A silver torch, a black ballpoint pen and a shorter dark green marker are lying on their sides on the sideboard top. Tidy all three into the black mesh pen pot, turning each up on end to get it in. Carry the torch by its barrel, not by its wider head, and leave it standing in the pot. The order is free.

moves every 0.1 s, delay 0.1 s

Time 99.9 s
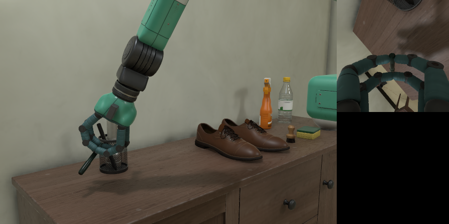C510 R459558443454588511588547492005t519489631i518510631m482506630r482494630e529441427

R506485516518488500500
R505484516518488500500
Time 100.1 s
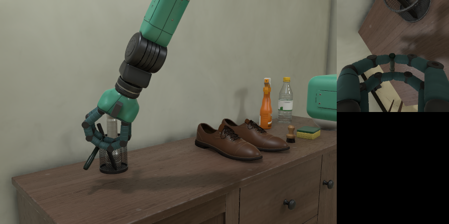C510 R460555446453586517588547505005t519489631i518510631m482506630r482494630e531438427

R506485517518488500500
R506485517518488500500
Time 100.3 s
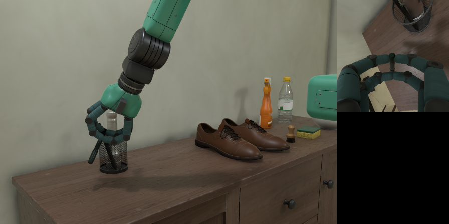C510 R461552449451584524587546517005t519489631i518510631m482506630r482494630e532436426

R506485518519488500500
R506485518519488500500
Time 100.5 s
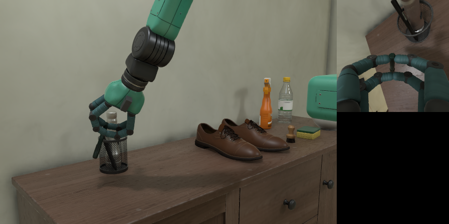C510 R462549452449581529585543530005t519489631i518510631m482506630r482494630e533434426

R506486518519488500500
R506485519519488499500
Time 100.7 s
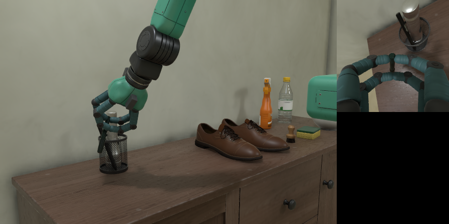C510 R463545456447577535583538542005t519489631i518510631m482506630r482494630e534432426

R507486519518489499500
R507486520518489499500
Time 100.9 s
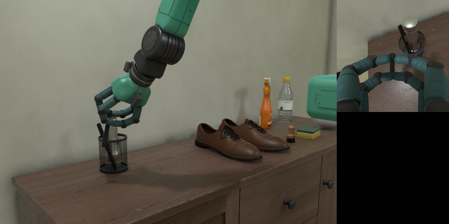C510 R464543460445573540579531553005t519489631i518510631m482506630r482494630e535431427

R507488521519489499500
R507490522519489498500
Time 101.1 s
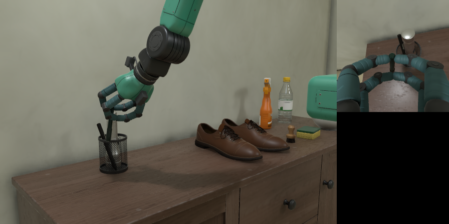C510 R465540463443569543576526559005t519489631i518510631m482506630r482494630e536430428

R506494521518490498500
R506497519516491498500
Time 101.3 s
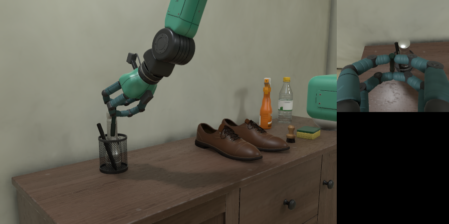C510 R467538468440563548570514569005t519489631i518510631m482506630r482494630e537430429

R505502515513493498500
R504503511510495498500
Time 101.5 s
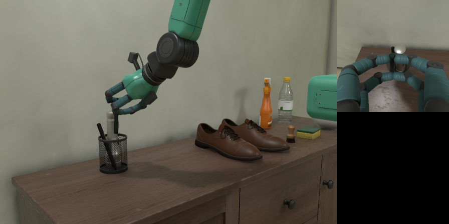C510 R468537472438559551566506575005t519489631i518510631m482506630r482494630e536431431

R501503505505497499500
hold
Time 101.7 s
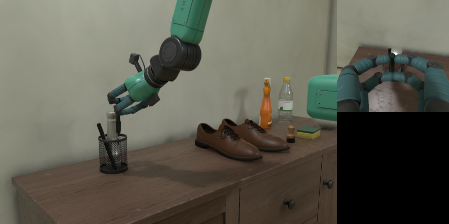C510 R469538474437557553564500577005t519489631i518510631m482506630r482494630e536432432

hold
hold
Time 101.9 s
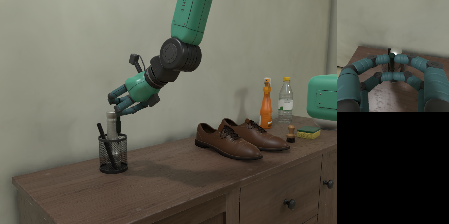C510 R469538474436557552564500577005t519489631i518510631m482506630r482494630e536432433

R501510501501499500500
R501521501502499499500
R501537501502499499500
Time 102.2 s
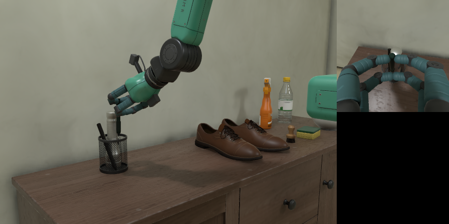C510 R469539474436556552563500577005t519489631i518510631m482506630r482494630e535433433

R499545500
R500546499
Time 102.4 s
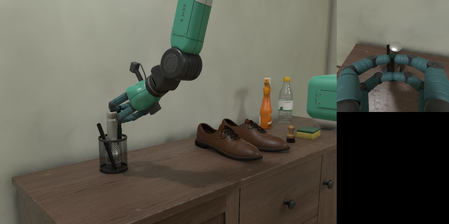C510 R469543474436556553563498578005t519489631i518510631m482506630r482494630e532438434

R500538500
R501526500
